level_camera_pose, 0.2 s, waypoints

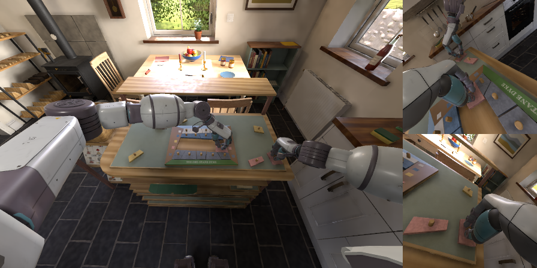R 401 619 391, 2 100 6, 16 -6 99, 5, tips 21 43 153, 34 67 155, 9 70 155. L 110 614 454, 5 100 -2, -98 5 21, 0, tips 22 -49 154, 34 -70 155, 9 -68 154. Base. Head 0 49. Camera 663, 0 75 66, 100 0 0
R600655348502600506516494599005t500500500i500500500m500500500 L528653363505600498402505521000t500500500i500500500m500500500 B500500500 E500500

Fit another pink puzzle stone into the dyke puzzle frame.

R600655348502600506516494599000t500503500i500498500m500498500 L527654363t500493498i499503499m500503499 E500499
